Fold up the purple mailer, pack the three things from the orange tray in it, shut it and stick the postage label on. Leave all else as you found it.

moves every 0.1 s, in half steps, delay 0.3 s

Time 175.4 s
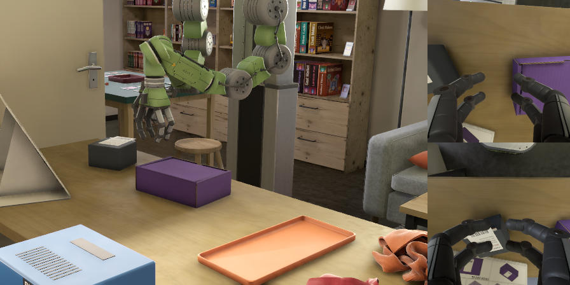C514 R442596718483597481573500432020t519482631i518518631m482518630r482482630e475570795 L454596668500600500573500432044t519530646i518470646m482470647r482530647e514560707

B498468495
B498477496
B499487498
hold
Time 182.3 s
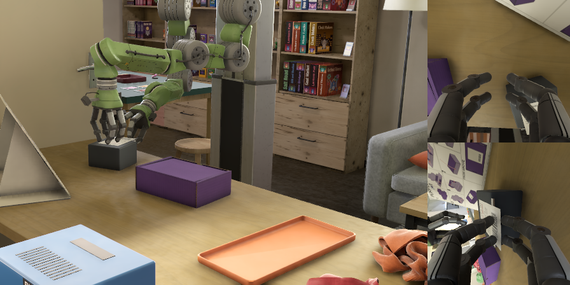C514 R426610717465547419519588543007t518487645i518510645m482510645r482490645e465576844 L421598665500600500426500567023t519520647i518481647m482480647r482520647e481538713

Rt500505500i500495500m500495500r500505500
Ri500495500r500505500
Rt500505500i500495500m500494500r500505500
Rt500505500i500495500m500494500r500505500
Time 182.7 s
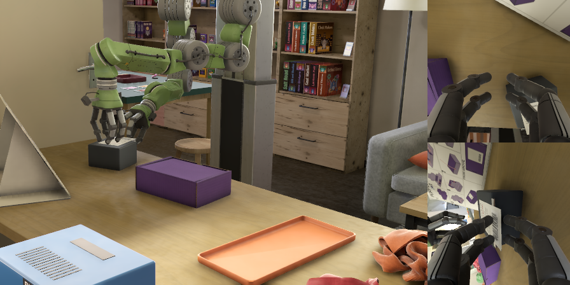C514 R426609717466547419519588543015t518484647i518515647m482515647r482484647e465576843 L421598665500600501426500567023t519520647i518481647m482480647r482520647e481538713

Rt500505500i500495500m500494500r500505500
Rt500505500i500495500r500505500
R502494499t500502499i500497498m500496498r500504498
R502482499t500506496i500491495m500490494r500510495
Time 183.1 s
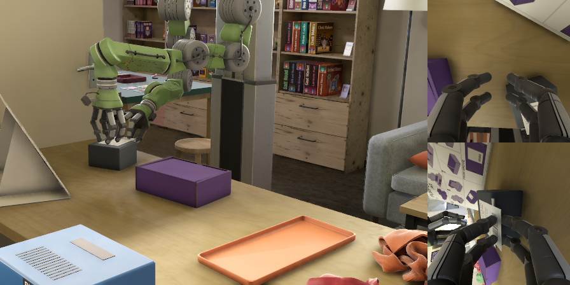C514 R426610717466547419519588543003t518491647i518509647m482508647r482491647e465576843 L421598665500600501426500567023t519520647i518481647m482480647r482520647e481538713

R499472498t500510494i500485492m500484491r500515492
R500470500t500511495m500484492r500516492
R503464501m500486493
R503458503
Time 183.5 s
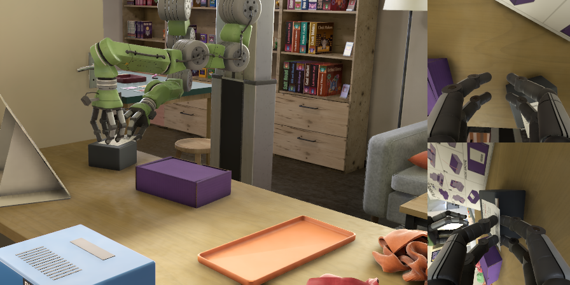C514 R426607717465547419519588543000t519493646i518506646m482506646r482493646e465576843 L421598665500600501426500567023t519520647i518481647m482480647r482520647e481538713

R502452504
R501452502t500509495
R500452500
R496454495
